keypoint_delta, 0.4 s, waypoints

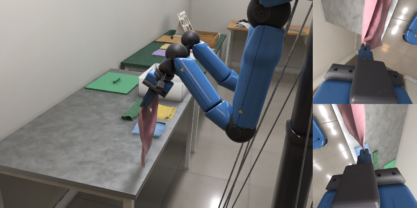R 47 472 1374, -45 88 13, -85 -47 25, 2. L -22 473 1139, -45 88 13, 85 47 -25, 4. Base. Camera 1612, 2 38 92, 100 -4 0

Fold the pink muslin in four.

R500501500495497502503502499 L499500500505502498497497500 B500500500
